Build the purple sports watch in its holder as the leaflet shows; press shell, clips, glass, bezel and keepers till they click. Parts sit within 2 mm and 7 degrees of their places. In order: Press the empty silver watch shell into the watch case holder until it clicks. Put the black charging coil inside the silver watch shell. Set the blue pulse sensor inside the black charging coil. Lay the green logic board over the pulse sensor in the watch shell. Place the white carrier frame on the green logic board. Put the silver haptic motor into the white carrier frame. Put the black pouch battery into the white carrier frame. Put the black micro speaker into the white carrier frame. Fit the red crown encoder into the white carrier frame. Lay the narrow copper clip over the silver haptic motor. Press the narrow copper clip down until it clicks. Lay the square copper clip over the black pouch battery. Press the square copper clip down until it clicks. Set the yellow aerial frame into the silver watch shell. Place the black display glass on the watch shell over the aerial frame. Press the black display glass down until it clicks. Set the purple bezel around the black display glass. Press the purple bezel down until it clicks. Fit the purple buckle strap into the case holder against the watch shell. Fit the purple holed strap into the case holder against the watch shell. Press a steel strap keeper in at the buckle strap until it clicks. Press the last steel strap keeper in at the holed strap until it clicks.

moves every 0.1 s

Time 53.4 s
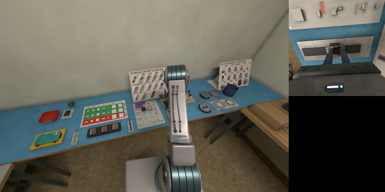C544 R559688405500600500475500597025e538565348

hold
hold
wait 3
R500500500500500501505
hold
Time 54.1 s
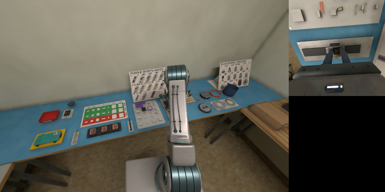C544 R558688405500600500475500597027e538564348

hold
hold
R500497500
R500492500500500499500
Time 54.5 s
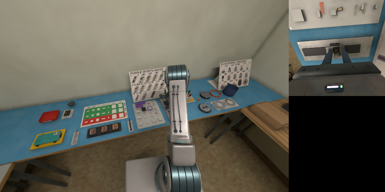C544 R558687405500600500475500597030e538564348

R500490500
hold
hold
hold
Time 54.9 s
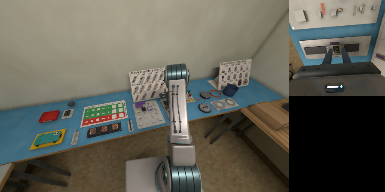C544 R558685405501600500475500597030e537563347

R496500499500492500484
R492500499500484500500
R489501499500481500500
R488501499500481500500
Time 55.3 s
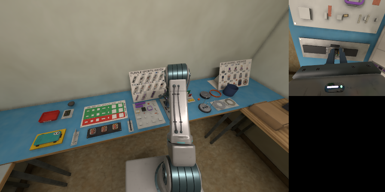C544 R555685405501600500456500590014e538562347

R488501499500480500500
R488501499500480500500
R488501498500480500500
R488501498500481500500e505498498
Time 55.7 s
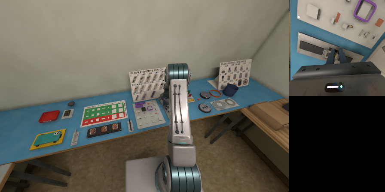C544 R550686404500600500432500573014e538561346

R488501498500481500500e505499499
R488501499500480500500
R487501499500480500500
R488501499500481500500
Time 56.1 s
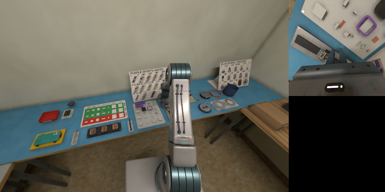C544 R545686404500600500414500552014e539561346

R488501499500481500500
R488501499499480500500
R488501498499480500500
R488502498500481500500
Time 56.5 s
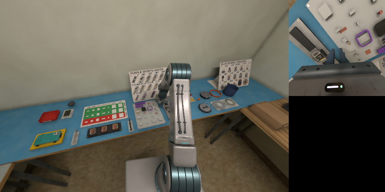C544 R541686403500600500404501529014e539561346

R488501498500481501500
R488501499500480500500
R488501499500480500500
R487502499500481500500
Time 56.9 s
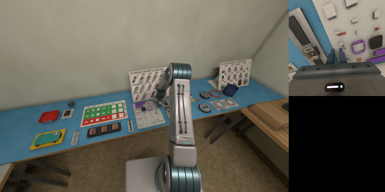C544 R535687403500600500400500498014e539561346

R488501498500481500500
R488501499500481500500
R488501499500480500500
R490501499500482500500
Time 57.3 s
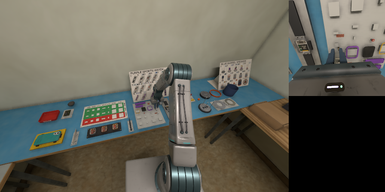C544 R530688402500600500404500470014e539561346

R494500499500488500500
hold
R500500500
hold
hold
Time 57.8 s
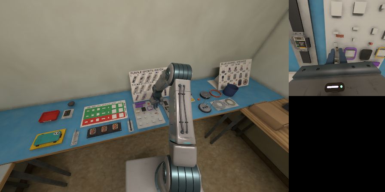C544 R529688402500600500407500464014e539561346

R500503500
R499507500500499500500
R499509501500498500500
R499509501
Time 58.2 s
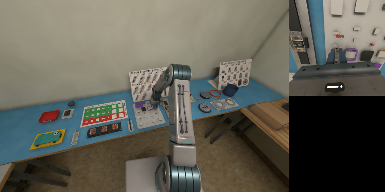C544 R529690402500600500407500462014e539563347

R500507500
R500505499
R500502500
hold
